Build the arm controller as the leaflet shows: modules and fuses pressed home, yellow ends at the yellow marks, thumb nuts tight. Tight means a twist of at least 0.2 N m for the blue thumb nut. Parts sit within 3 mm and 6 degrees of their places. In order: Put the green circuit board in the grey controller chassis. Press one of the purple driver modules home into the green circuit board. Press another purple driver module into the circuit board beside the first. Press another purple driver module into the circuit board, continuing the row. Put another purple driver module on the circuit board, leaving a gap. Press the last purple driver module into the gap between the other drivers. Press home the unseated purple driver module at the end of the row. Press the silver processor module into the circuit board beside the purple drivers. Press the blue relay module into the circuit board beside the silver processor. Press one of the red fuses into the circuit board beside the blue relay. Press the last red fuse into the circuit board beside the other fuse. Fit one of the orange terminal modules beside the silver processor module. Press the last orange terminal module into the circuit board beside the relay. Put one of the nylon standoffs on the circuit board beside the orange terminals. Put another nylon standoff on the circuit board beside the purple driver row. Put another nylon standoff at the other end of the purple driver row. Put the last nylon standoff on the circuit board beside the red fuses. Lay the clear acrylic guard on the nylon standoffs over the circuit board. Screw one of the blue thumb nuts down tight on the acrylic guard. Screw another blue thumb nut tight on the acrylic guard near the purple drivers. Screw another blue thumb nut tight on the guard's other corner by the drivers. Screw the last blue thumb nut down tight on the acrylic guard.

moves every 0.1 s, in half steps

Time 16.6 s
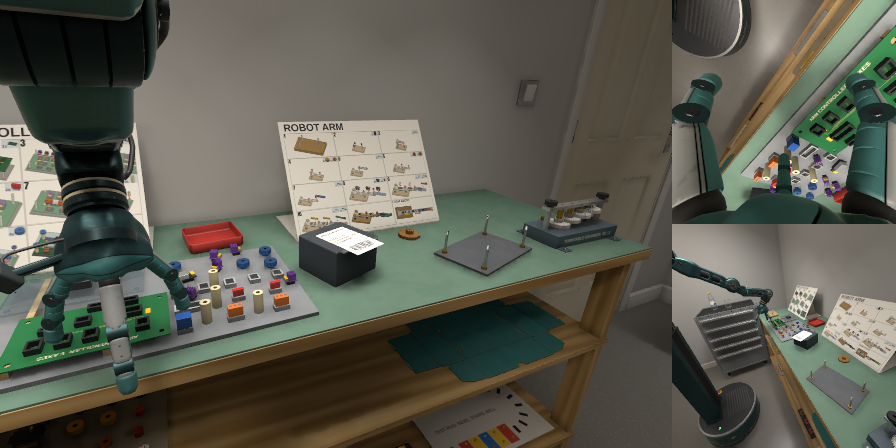C520 R438569340500600500449500586148t500416653i573542653m427542653e463486305

hold
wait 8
R495498503502502502500
R468492521516510513500t500506500i495497500m505497500
R436480534531522523500t500512500i490494500m510494500
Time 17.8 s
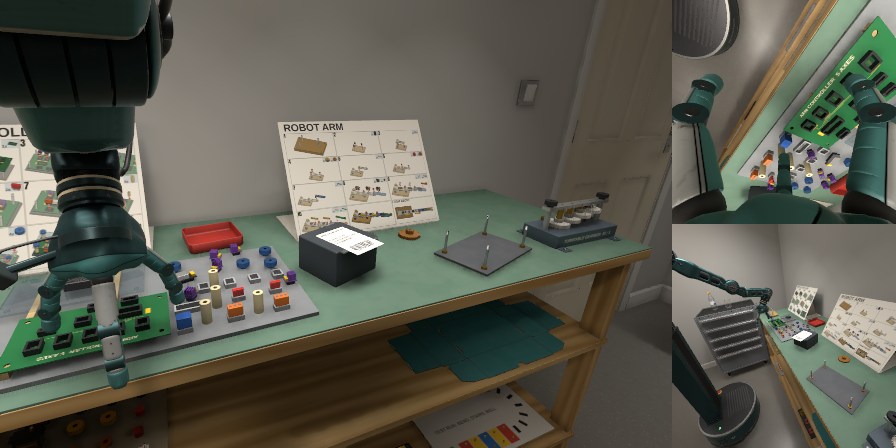C520 R433568344494599508454490588145t500419653i570540653m430540653e464489303

R406456516528544531500t500511500i490494500m510494500
R388434489518564537500t500509500i491495500m509495500
R396420455503574533500t500506500i491495500m509495500
R414414430486576524500t500505500i491495500m509495500
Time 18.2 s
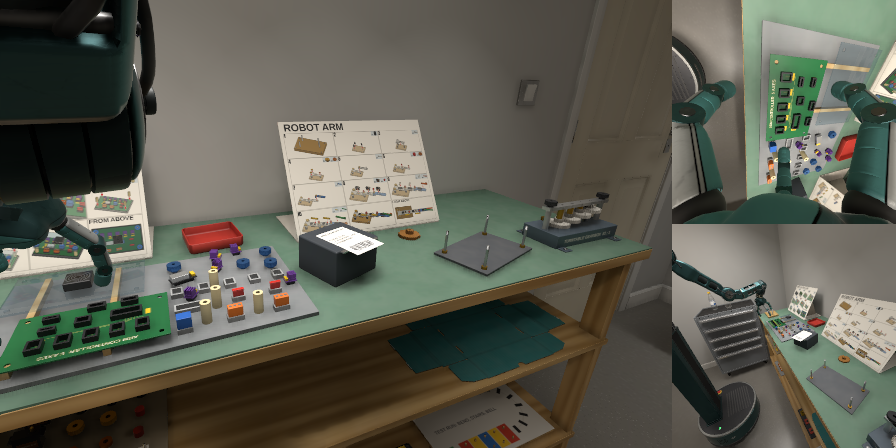C520 R410553339481595524504476597118t500432653i557533653m443533653e465499293

R439418413472574512500t500505500i491495500m509495500
R460424405464572500500t500507500i491495500m509495500
R479432402461570490500t500508500i491495500m509495500
R491438403461570480500t500508500i490494500m510494500
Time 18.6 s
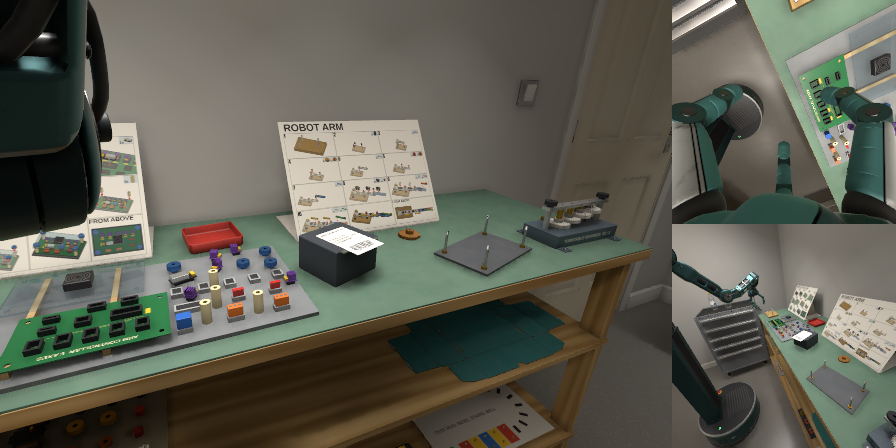C520 R403537319492599508554498584096t500440653i547527653m453527653e462502287

R475456425472576485500t500508500i490494500m510494500
R451474454487584494500t500508500i490494495m510494495
R442490471496588499500t500508500i490494490m510494490
R445498479500590502500t500508500i490494486m510494486
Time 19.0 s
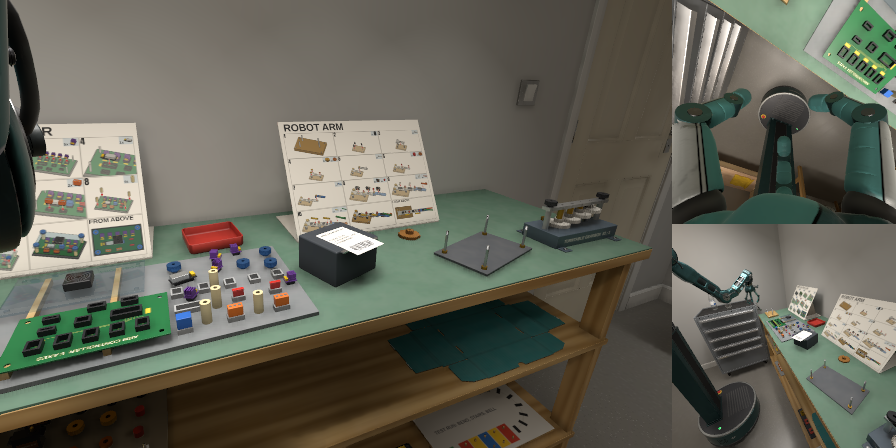C520 R393532308499600500593501536068t500450653i533519646m467519646e458503281

R454500483502590502500t500511494i490494488m510494488
R464500486502588502500t500512490i491495493m509495493
R476500488502574502500t500512487i491495497m509495497
R485500490502552500500t500512489i495497499m505497499
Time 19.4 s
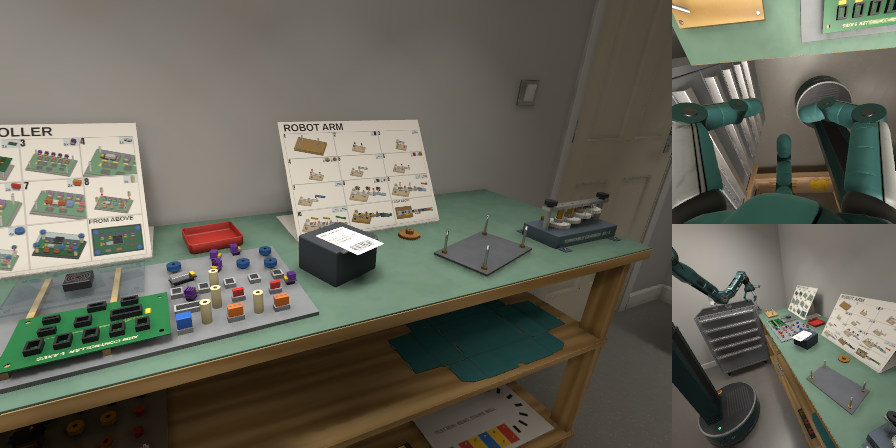C520 R386532305498600501598502478041t500465641i522513637m478513637e456505273

R493500493502528500500t500510493i496497500m504497500
Rt500507497
Rt500505499
Rt500504500
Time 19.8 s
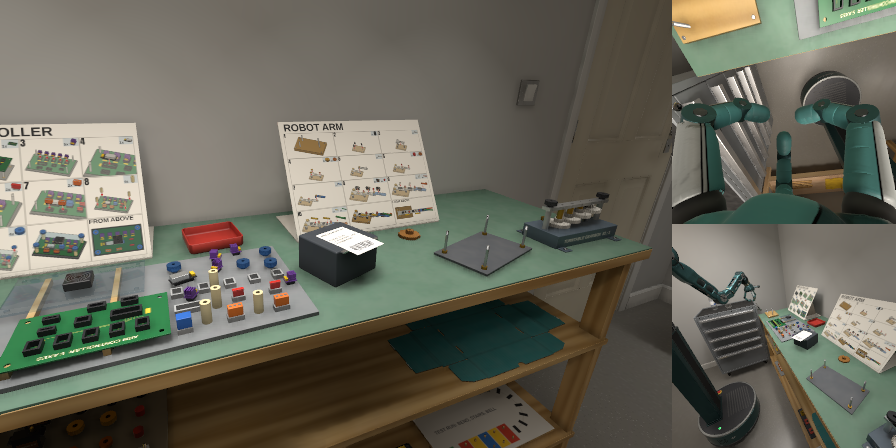C520 R386532305498600502596502471031t500474637i520511637m480511637e455505271

Rt500494502i498499499m502499499
Rt500503500i500500499m500500499
B500500499
Ri501500500m499500500 B500500493
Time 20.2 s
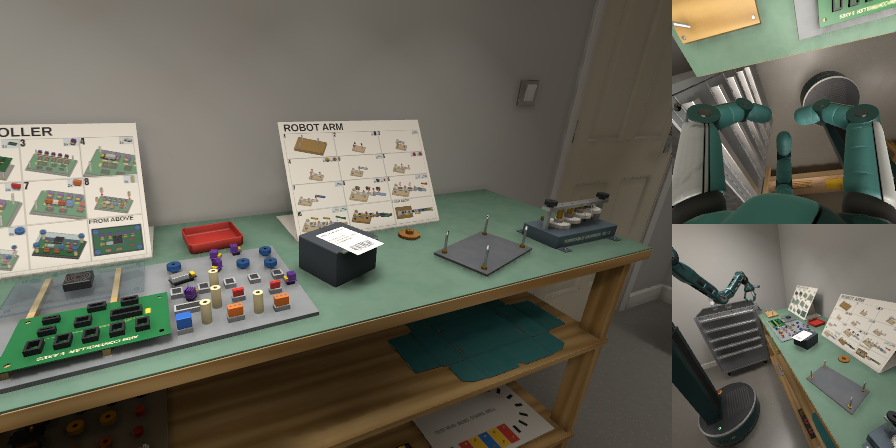C520 R386532305498600502596502471029t500477637i519511636m481511636e455505271

B500500483
B500500471
R502500502 B500500462
R504500504 B500500453
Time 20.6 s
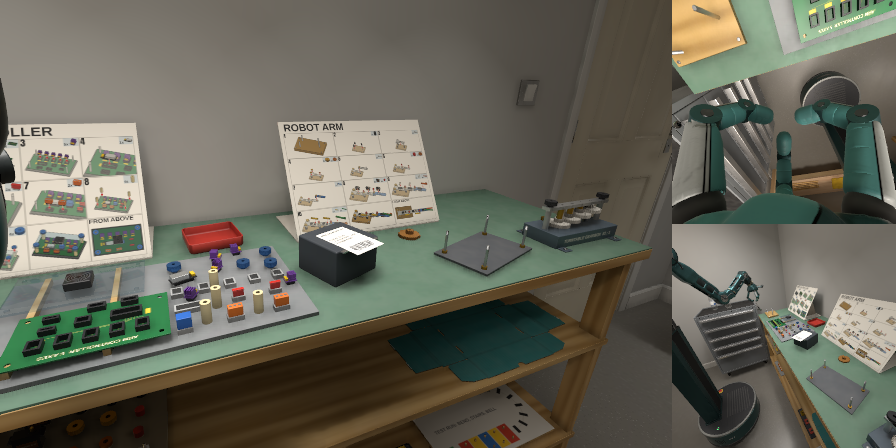C520 R393532317499600502592502462028t500478637i519511636m481511636e459505276

B500500445
B500500438
B500500433
B500500428
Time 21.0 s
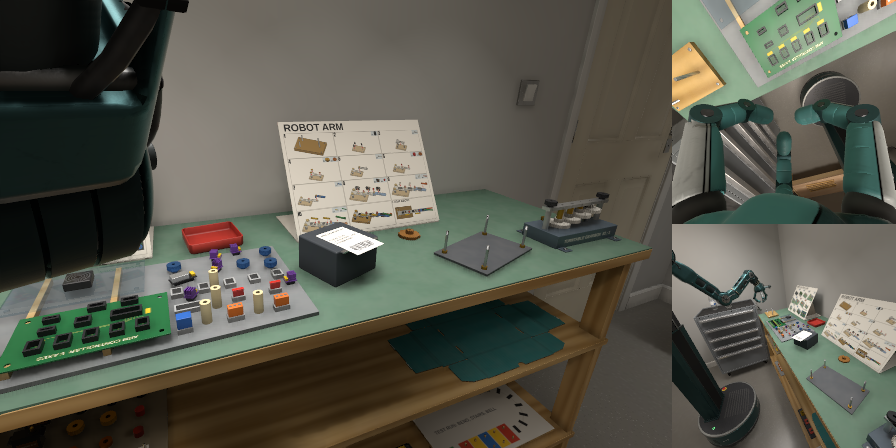C520 R413532338499600503583502445028t500478637i519511636m481511636e468505285

B500500423
B500500420
R502500502 B500500420
B500500420
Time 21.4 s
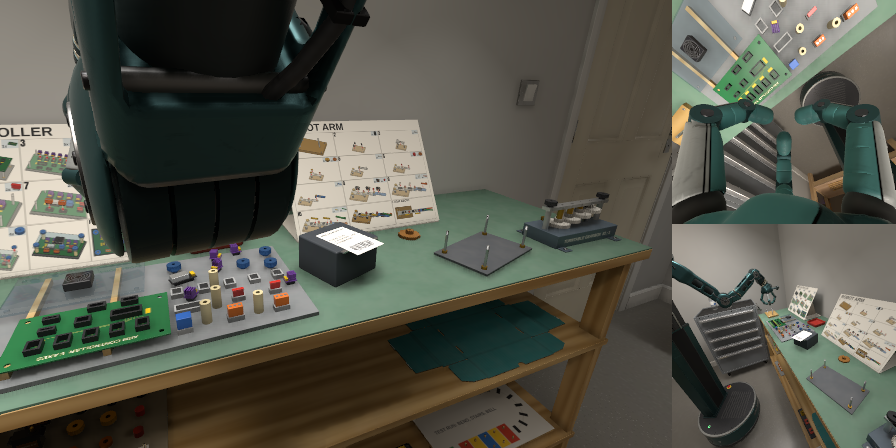C520 R442532359500600503568502427028t500478637i519511636m481511636e483505294

B500500421
B500500423
B500500428
B500500433
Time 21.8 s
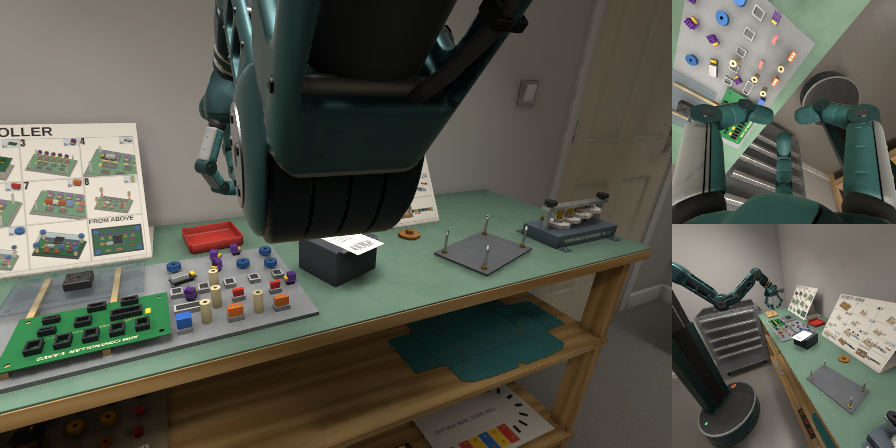C520 R473532372500600503550502413028t500478637i519511636m481511636e499505299

B500500440
R497500500 B500500447
B500500456
B500500465
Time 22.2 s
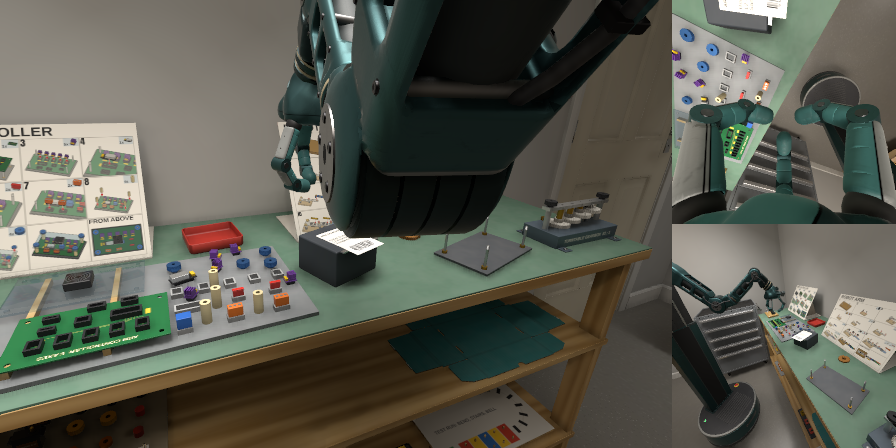C520 R495532376500600503536502407028t500478637i519511636m481511636e510505301

R499498499 B500500474
B500500484
R496500499
B506500500
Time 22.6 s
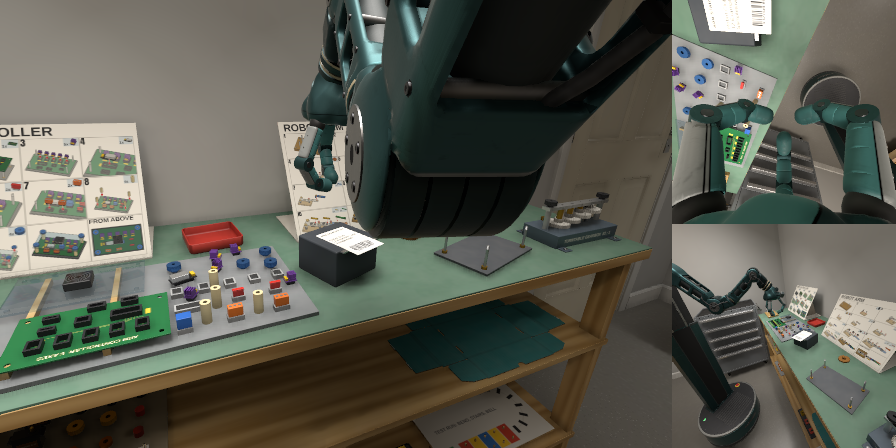C520 R501532377501600503532502405028t500478637i519511636m481511636e514505301

B516500501
B527500500
B536500500
B545500500
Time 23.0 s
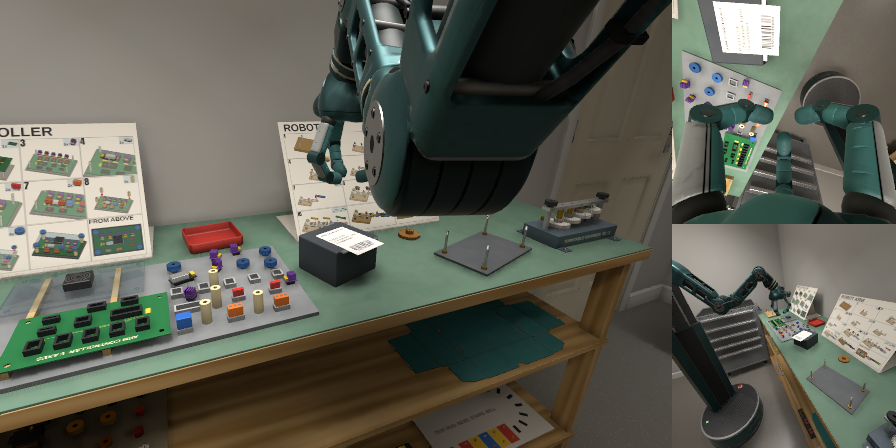C520 R505532388501600503532502405028t500478637i519511636m481511636e518505310

B553500500
B559500500
B563500500
B566500500
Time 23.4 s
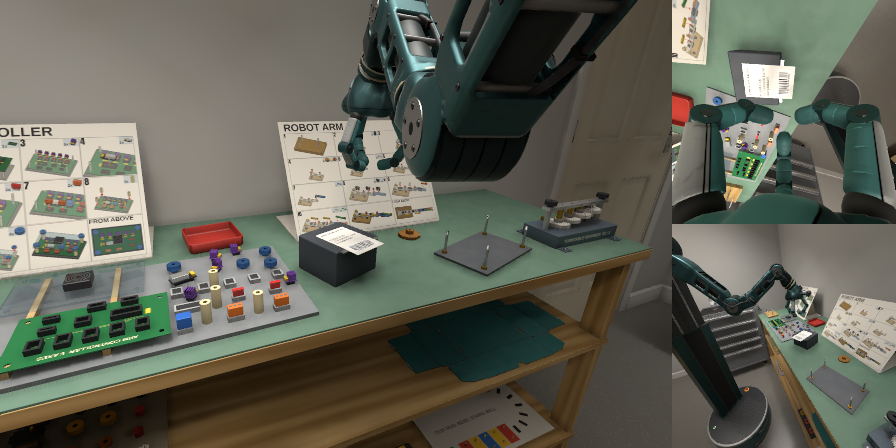C520 R516532412501600503532502405028t500478637i519511636m481511636e528505333

B567500500
B567500500
B565500500
B561500500
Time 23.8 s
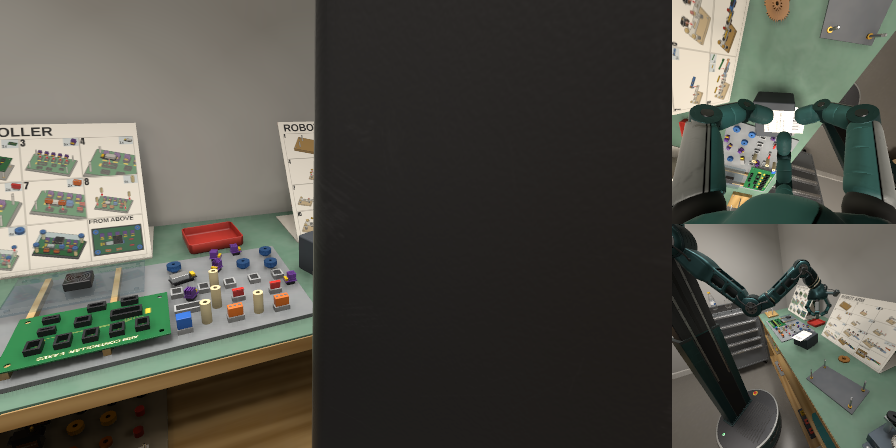C520 R527532439501600502532502405028t500478637i519511636m481511636e539505360

B555500500
B548500500
B539500499
B530500499
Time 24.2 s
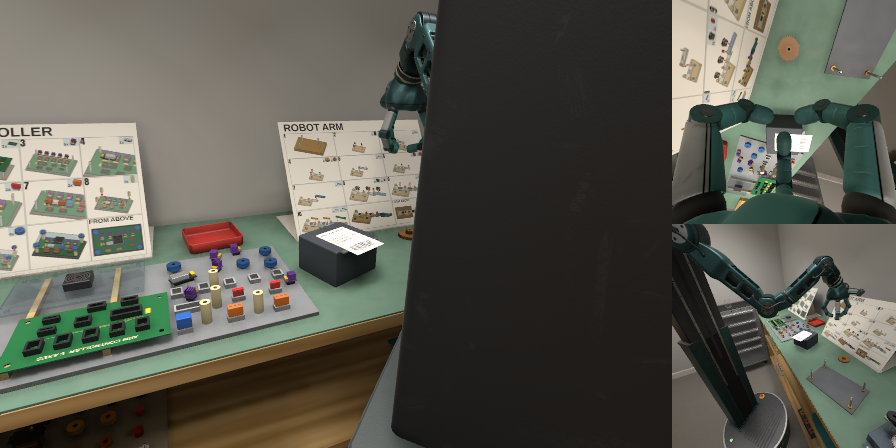C520 R535532458501600502532502405028t500478637i519511636m481511636e548505379

B521500500
B510500500
B502500504
B499500512
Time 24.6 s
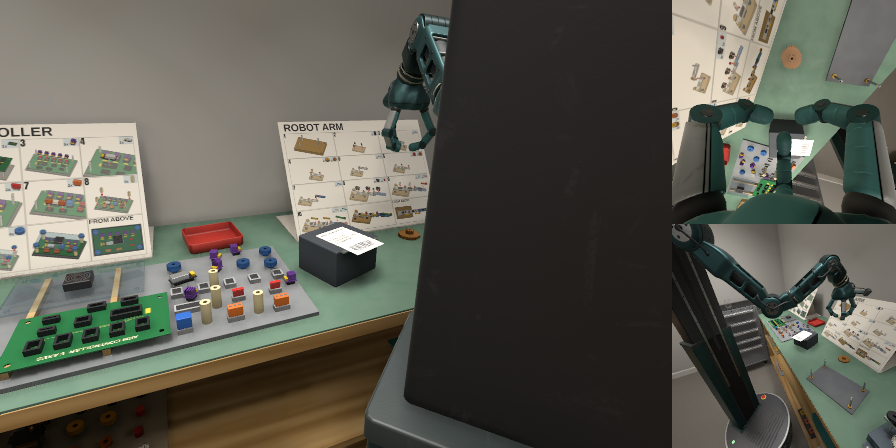C520 R536532461501600502533502406028t500478637i519511636m481511636e550505384

B500500523
B500500533
R498502504 B500500543
B500500552
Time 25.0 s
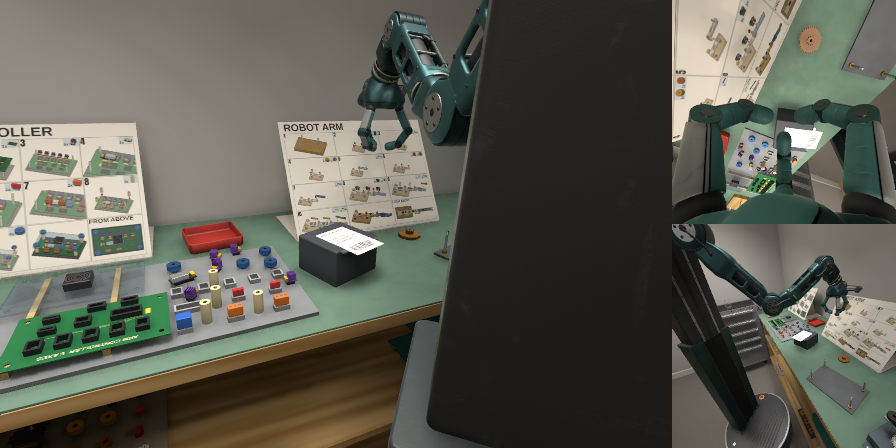C520 R520532458500600503543502410028t500478637i519511636m481511636e543505384

R497500500 B500500560
B500500565
B500500571
B500500576
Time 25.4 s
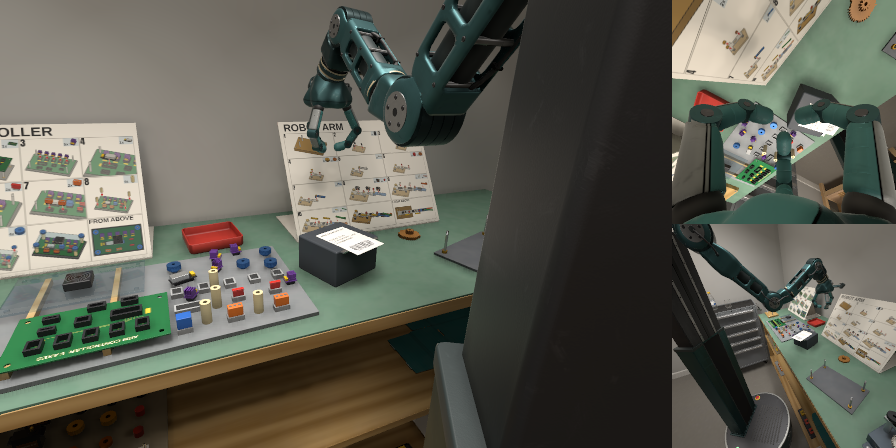C520 R490532449500600503560502420028t500478637i519511636m481511636e529505381

R500500500 B500500579
B500500580
B500500579
B500500578
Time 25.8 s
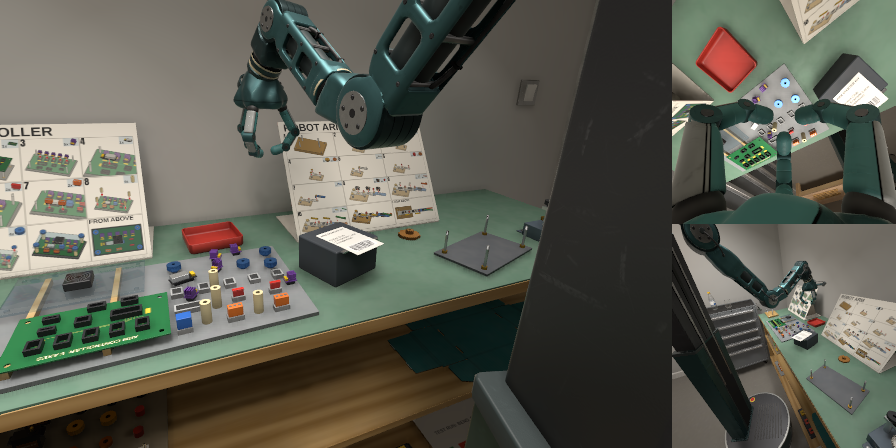C520 R460532431499600503577502437028t500478637i519511636m481511636e514505375

B500500575
R500500500 B500500571
B500500565
B500500558
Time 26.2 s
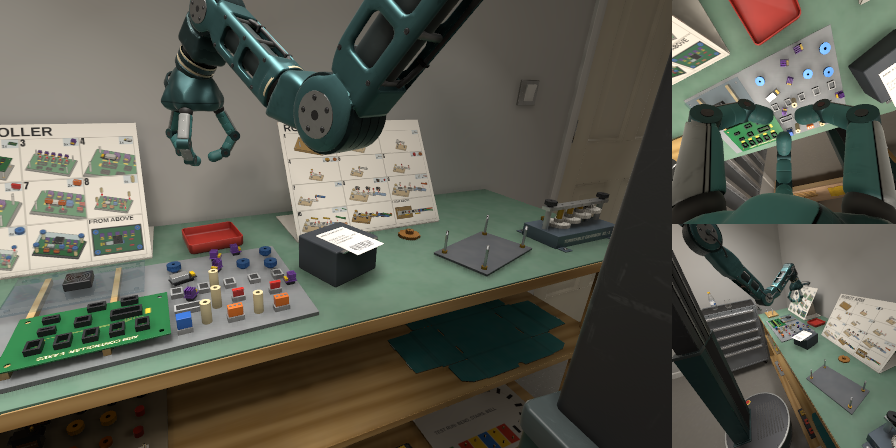C520 R437532410499600502589502454028t500478637i519511636m481511636e501505365

B500500549
R502500502 B500500541
B500500531
B500500520
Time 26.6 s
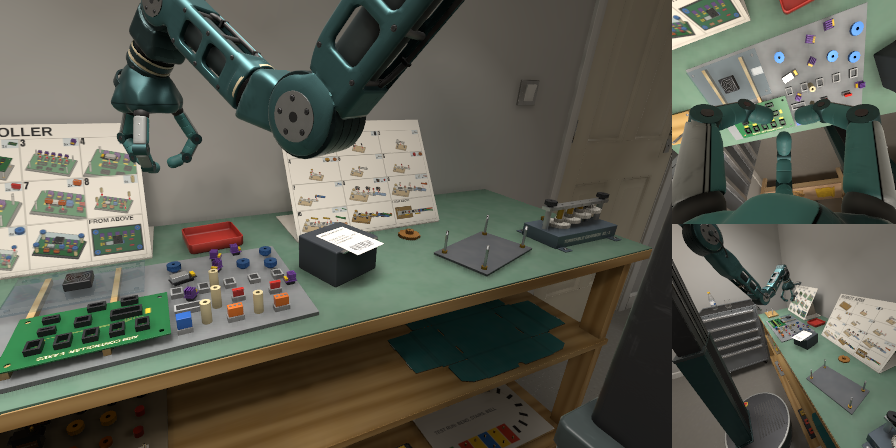C520 R427532396499600502594502465028t500478637i519511636m481511636e495505359

R502500502 B500500509
B505500502
R502498502 B515500500
B522500499
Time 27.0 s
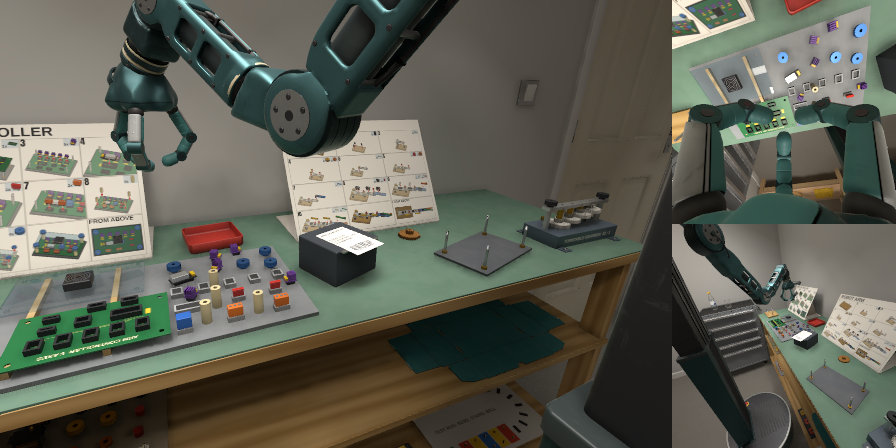C520 R425531398498600503594503466028t500478637i519511636m481511636e493505360

B519500499
hold
hold
hold
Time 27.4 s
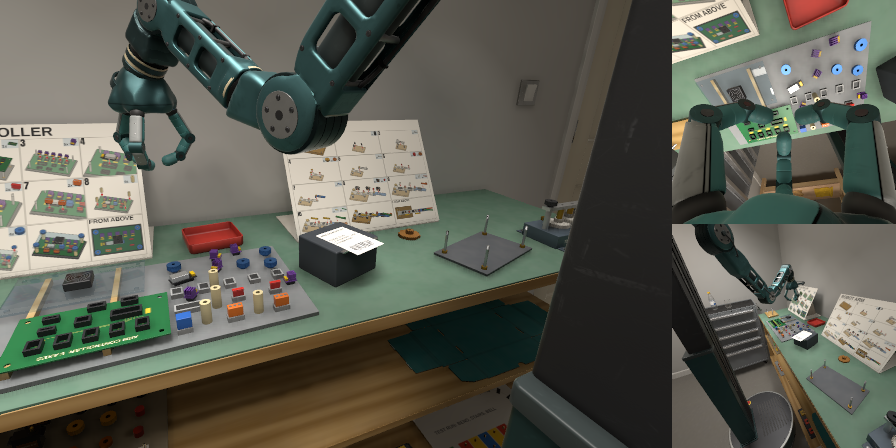C520 R422532403499600502594502465028t500478637i519511636m481511636e490505365

hold
hold
R497506508
hold
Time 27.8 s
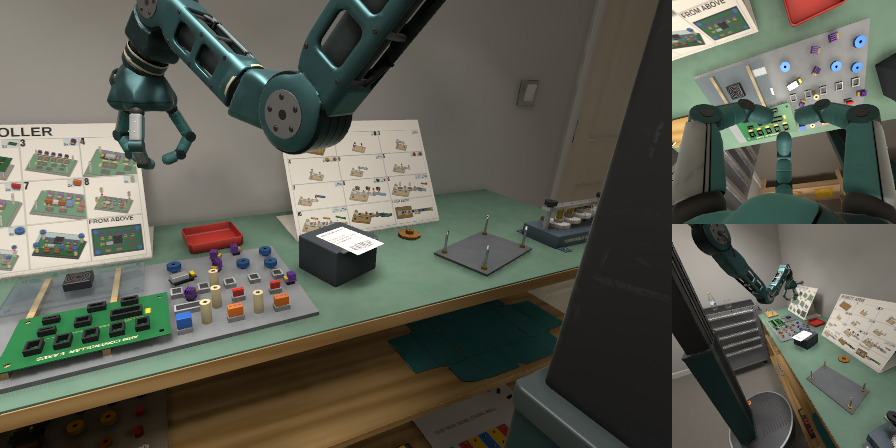C520 R423532402498600502594502465028t500478637i519511636m481511636e491505365

hold
hold
hold
E506500
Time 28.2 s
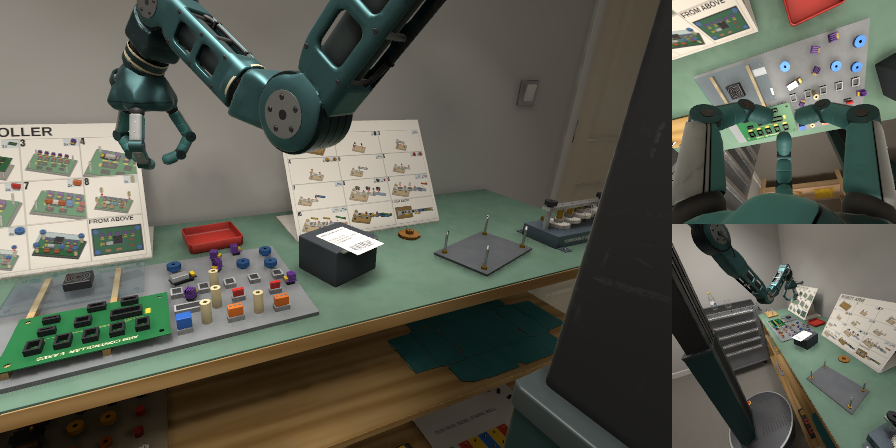C520 R423532402498600502594502465028t500478637i519511636m481511636e491505365

E525501
E555502
E589502
E618503
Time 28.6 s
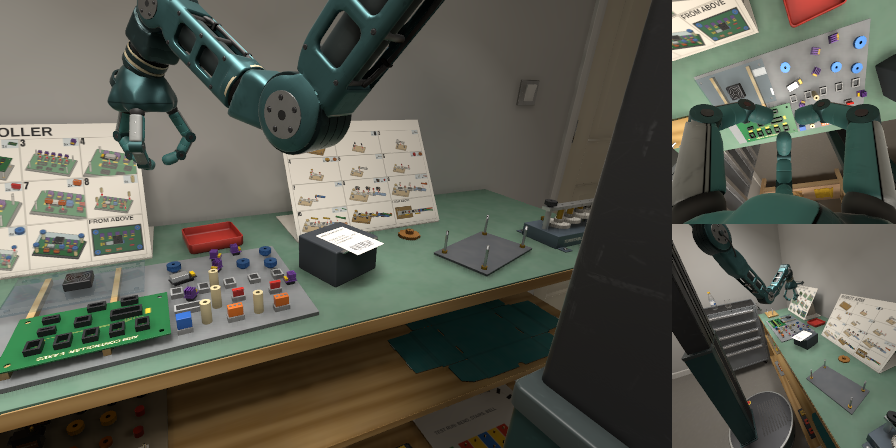C520 R423532402498600502594502465028t500478637i519511636m481511636e491505365

E638504
E647504
E643504
E628504
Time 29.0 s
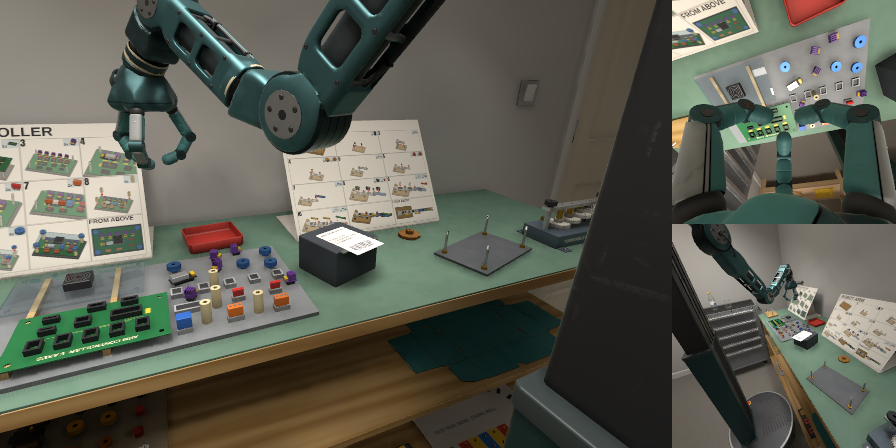C520 R423532402498600502594502465028t500478637i519511636m481511636e491505365

E602503
E567502
hold
hold
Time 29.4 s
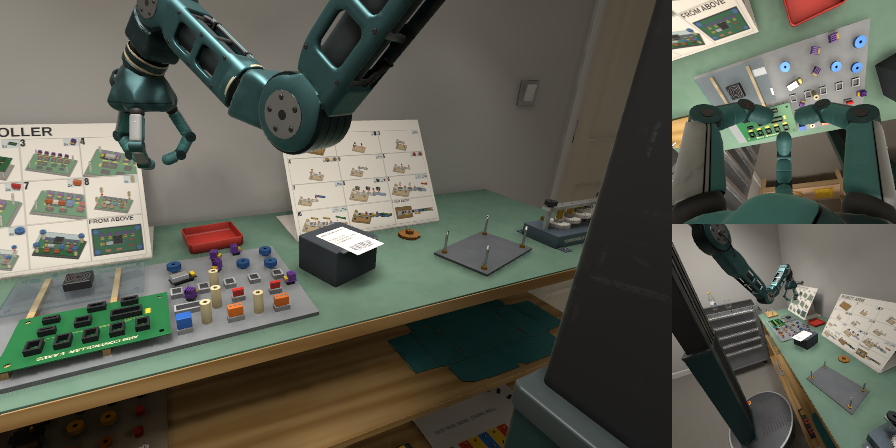C520 R423532402498600502594502465028t500478637i519511636m481511636e491505365

hold
hold
hold
hold
R499500496
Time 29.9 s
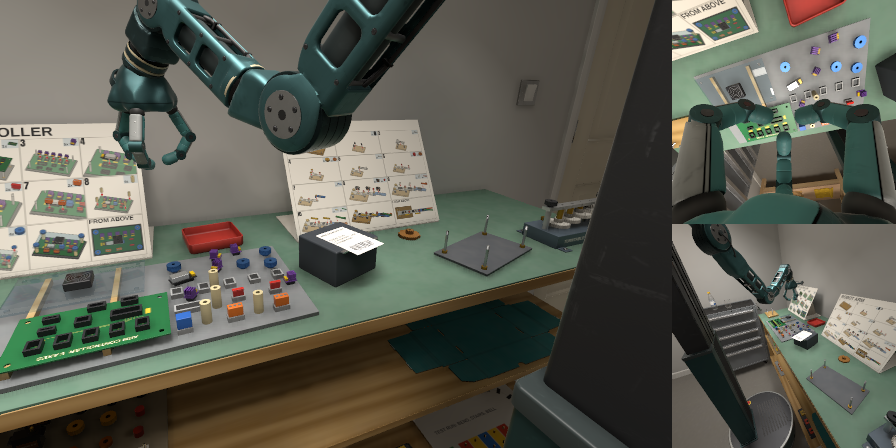C520 R423532402498600502594502465028t500478637i519511636m481511636e491505365

R492500473500494500500
R481500445500488500500
R471500411500480500500
R462498384500472500500
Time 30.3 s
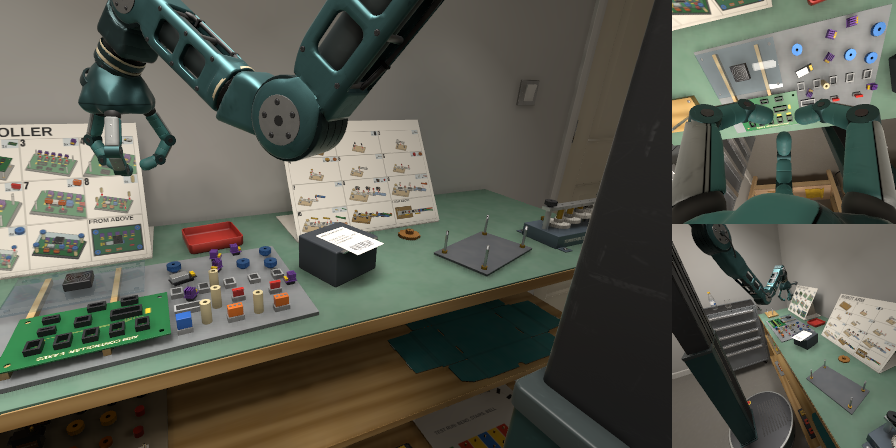C520 R418532388498600502597502476028t500478637i519511636m481511636e490506360

R458498371500470500500
R460498374500472500500
R469500399500476500500
R479500431498484501500
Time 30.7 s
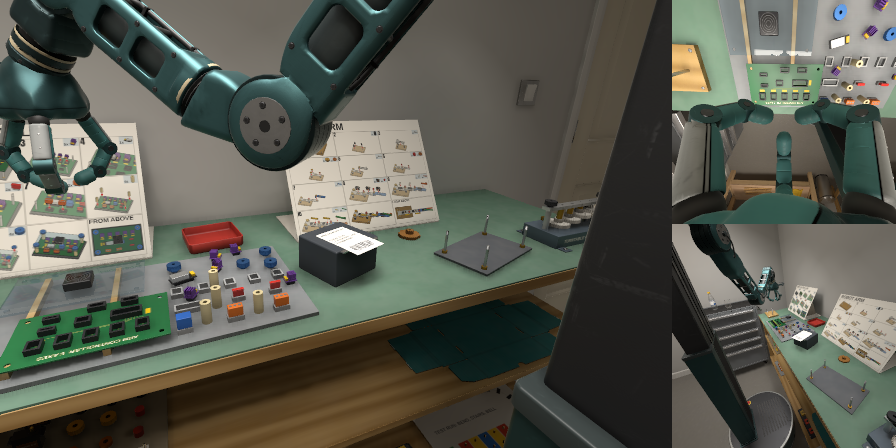C520 R410532363498600503600502496028t500478637i519511636m481511636e486506349

R489500466498492501500
R497498490
hold
hold
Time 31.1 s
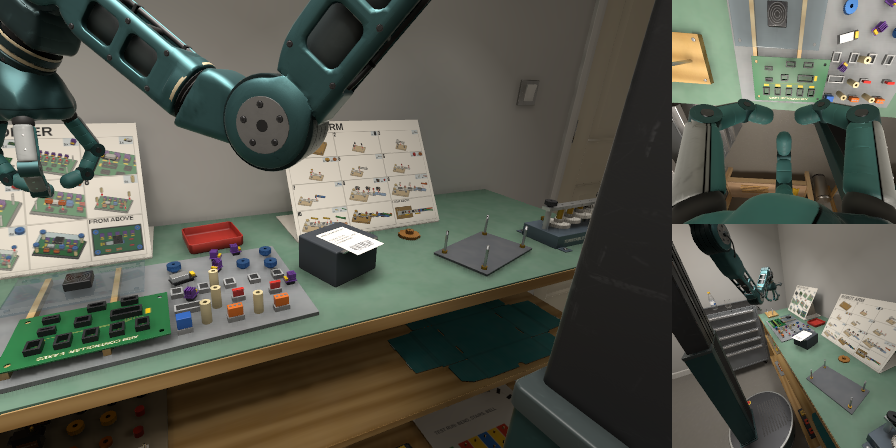C520 R410532361498600502600502498028t500478637i519511636m481511636e485506348

hold
hold
R500522500
R500546500
R502568501499502498500
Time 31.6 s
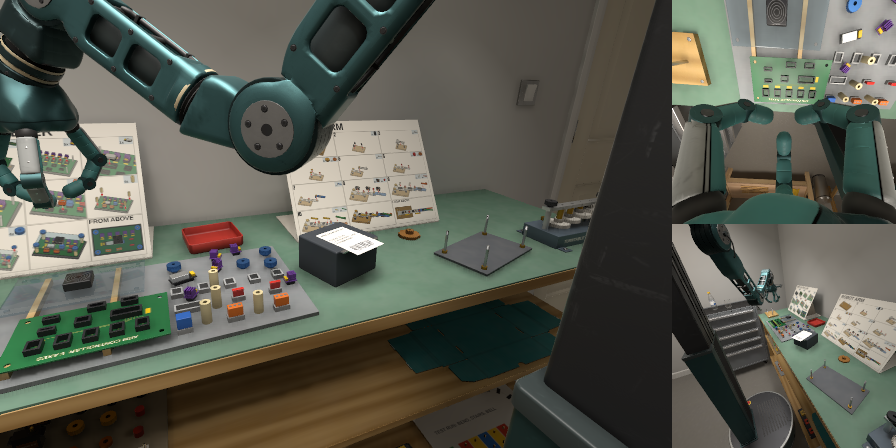C520 R410535361498600502600502498028t500478637i519511636m481511636e487507347

R501584502
R500594500498504501500
R500596500498504501500
R501596502
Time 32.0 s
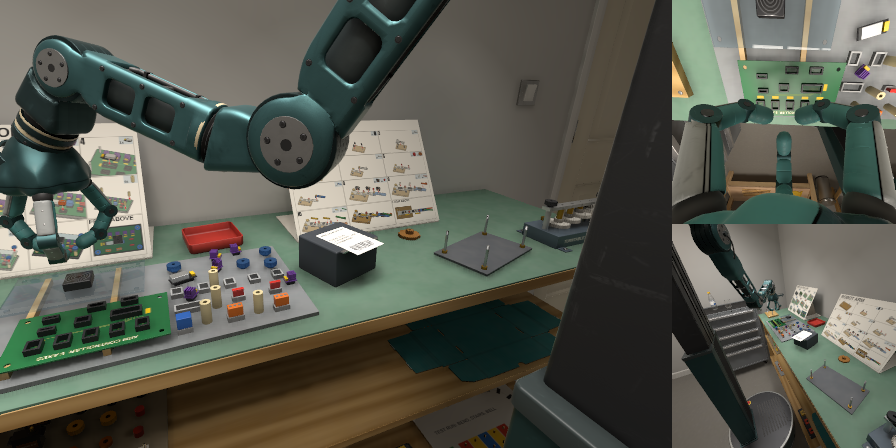C520 R410556361499600501600501495028t500478637i519511636m481511636e491510347

R501592502500502500500
R500574500
R500552500500502500500
R500528500
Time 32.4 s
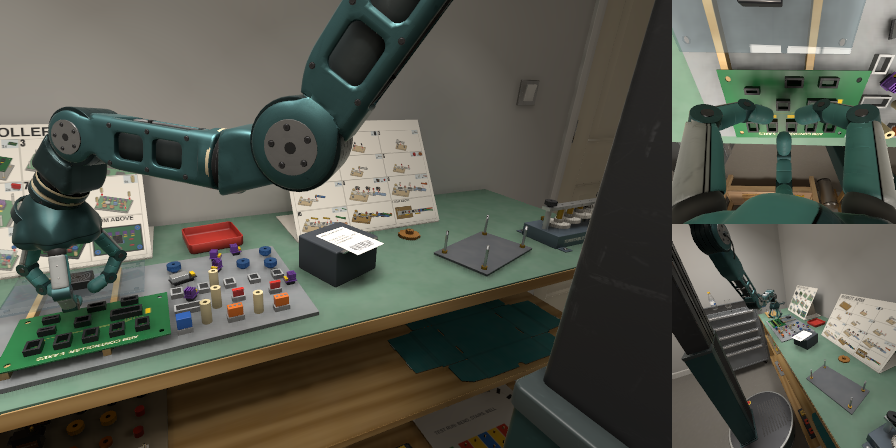C520 R410572361500600500600500494028t500478637i519511636m481511636e492511346

hold
hold
hold
R500512500
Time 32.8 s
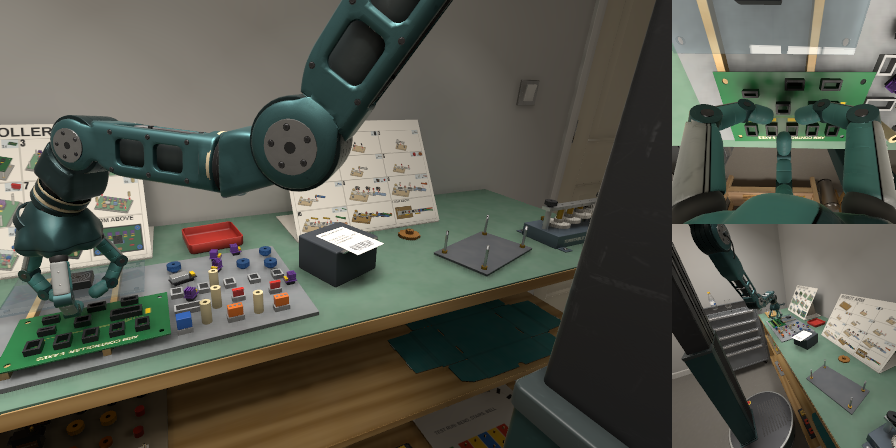C520 R410574361500600500600500494028t500478637i519511636m481511636e492511346

R498526501
R498530501
R501528502
R502522501
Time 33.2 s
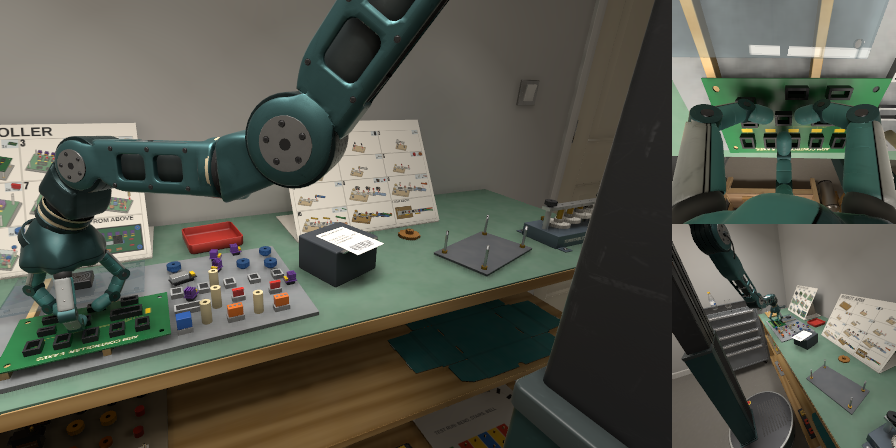C520 R410580361500600500600500494028t500478637i519511636m481511636e491510347

R500516500
hold
R502504499
Rm500500501
R502504499
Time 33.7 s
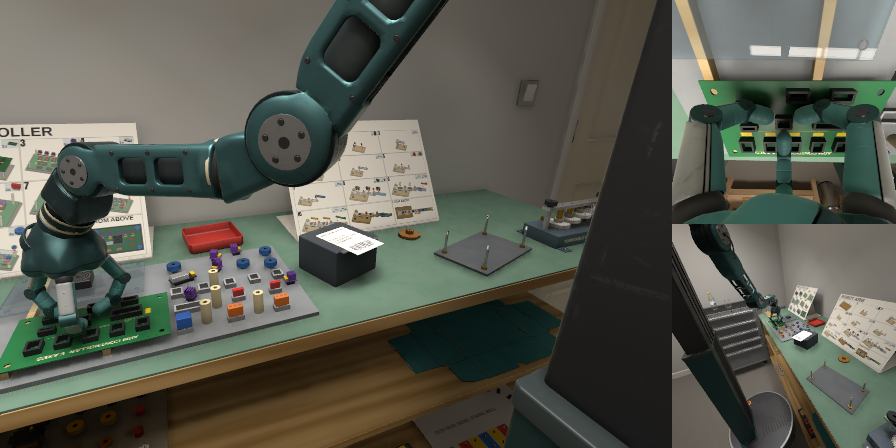C520 R409581361499600500600501494027t500479636i519511636m481511636e490510347

Rt500501500i498499500m502499501
Rt500504500i496498500m504498500
hold
R502504499500500500500t500504500i496498500m504498500
Rt500499500i496498500m504498500
Ri499500500m500500501
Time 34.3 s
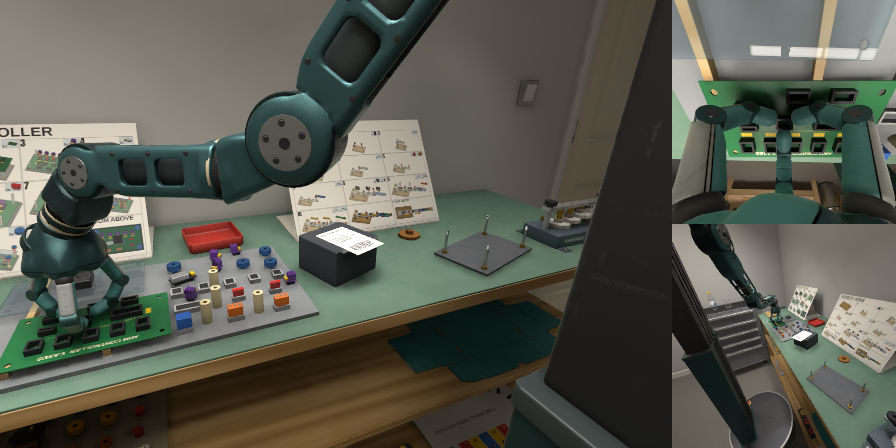C520 R409581361499600500600501494019t500482636i516509637m485508636e491510347

Rt500502498i496498497m504498497
hold
Rt500503499
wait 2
R502496499
R500492500
